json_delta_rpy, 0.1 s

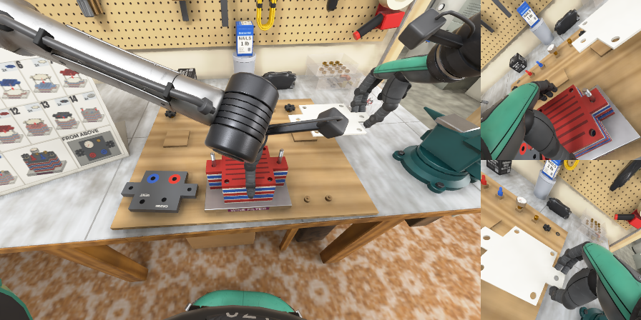R 455 -238 166, 2 7 -100, 99 10 2, 27, tips 16 26 124, 24 68 125, 6 69 125, -10 43 56, -22 42 51. L 365 3 97, 2 -2 -100, -99 -12 -2, 96, tips 15 22 118, 21 -117 117, 4 -115 121, -13 -114 118, -28 -108 100. Base. Head 3 44. Camera 116 4 392, 66 4 -75, 5 -100 0

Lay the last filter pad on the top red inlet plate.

{"right": {"grip": 0.13}, "left": {"position": {"x": 0.1, "y": -0.1, "z": 0.4}, "index": {"index_x": 0.2, "index_y": 1.8, "index_z": 1.4}, "little": {"little_x": 0.3, "little_y": -0.4, "little_z": -1.5}}}
